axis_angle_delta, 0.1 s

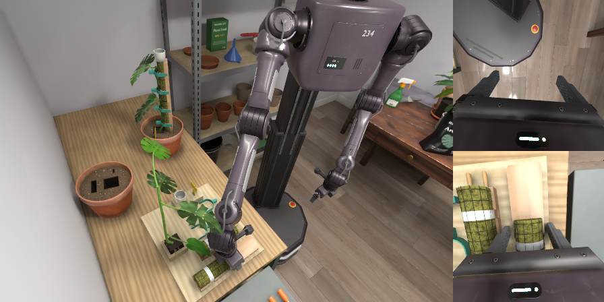R 502 -355 805, -15 23 -96, 85 53 -1, 69. L 141 168 666, -27 9 -96, -44 88 20, 110. Base. Camera 870 -473 1665, -72 12 -68, 9 99 8

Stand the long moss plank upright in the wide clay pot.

right position: 0.0 0.0 0.0
left position: 0.0 0.0 0.0
base: 0.0 0.0 0.0
